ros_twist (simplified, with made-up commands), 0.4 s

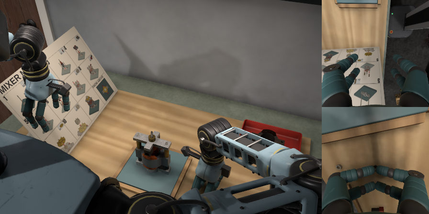R 442 -256 19, 0 0 -100, 97 -23 0, 1, tips 18 -8 108, 19 9 108, -19 6 108, -19 -7 107. L 392 193 215, 1 0 -100, -100 6 -1, 74, tips 18 45 131, 19 -45 131, -19 -45 131, -19 45 131. Base. Camera -116 -324 780, 72 27 -64, 34 -94 -1

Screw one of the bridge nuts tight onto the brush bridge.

right_twist: {linear: {x: -0.001, y: 0.002, z: 0.198}, angular: {x: 0.00, y: 0.00, z: -0.01}}
right_gripper: {position: 0.000}
right_thumb: {thumb_x: 0.000, thumb_y: 0.006, thumb_z: -0.002}
right_index: {index_x: 0.000, index_y: -0.009, index_z: -0.003}
right_middle: {middle_x: 0.000, middle_y: -0.008, middle_z: -0.004}
right_ring: {ring_x: 0.000, ring_y: 0.008, ring_z: -0.004}
left_twist: {linear: {x: 0.000, y: 0.000, z: 0.000}, angular: {x: 0.00, y: 0.00, z: 0.00}}
left_gripper: {position: 0.075}
left_thumb: {thumb_x: 0.000, thumb_y: 0.000, thumb_z: 0.000}
left_index: {index_x: 0.000, index_y: 0.000, index_z: 0.000}
left_middle: {middle_x: 0.000, middle_y: 0.000, middle_z: 0.000}
left_ring: {ring_x: 0.000, ring_y: 0.000, ring_z: 0.000}
cmd_vel: {linear: {x: 0.000, y: 0.000}, angular: {z: 0.000}}
